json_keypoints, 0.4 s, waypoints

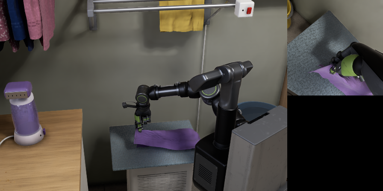R 568 -18 145, -36 20 -91, 79 -46 -41, 0, tips 16 46 112, 27 58 112, 7 56 116, -12 48 55, -26 45 51. Camera -578 814 1149, 70 -52 -50, -60 -80 -1
{"arm": {"points": [610.4, -41.6, 254.4, 559.9, -13.0, 148.9, 575.7, -22.1, 140.7], "thumb": [15.8, 46.3, 111.9], "index": [26.7, 57.6, 111.5], "middle": [7.0, 56.2, 116.2], "ring": [-12.2, 47.7, 55.2], "little": [-25.6, 45.3, 51.2]}}

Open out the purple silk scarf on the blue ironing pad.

{"arm": {"points": [610.4, -41.5, 254.4, 559.9, -12.9, 148.9, 575.7, -22.0, 140.8], "thumb": [24.1, 84.0, 87.2], "index": [23.1, 44.6, 106.1], "middle": [3.0, 31.1, 101.0], "ring": [-12.2, 47.7, 54.9], "little": [-25.1, 44.7, 51.3]}}
